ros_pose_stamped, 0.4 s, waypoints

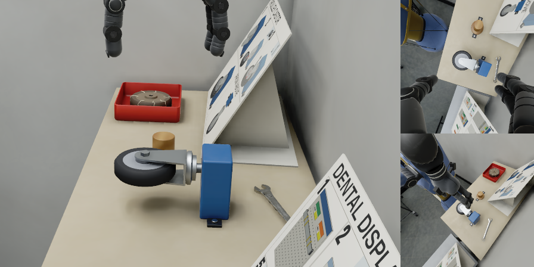R 631 -133 286, 0 0 -100, 97 25 0, 129, tips 0 -76 177, 15 75 178, -15 75 178. Base. Camera 655 -967 494, 4 92 -39, 100 -2 4
pose: {position: {x: 0.6308, y: -0.1333, z: 0.2862}, orientation: {x: 0.611, y: 0.791, z: 0.000, w: 0.002}}
gripper: {position: 0.1287}
thumb: {thumb_x: 0.0000, thumb_y: -0.0764, thumb_z: 0.1768}
index: {index_x: 0.0152, index_y: 0.0746, index_z: 0.1782}
middle: {middle_x: -0.0152, middle_y: 0.0748, middle_z: 0.1781}
base: {forward: 0.0000, left: 0.0000, turn_left: 0.000}

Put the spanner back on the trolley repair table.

finished: true
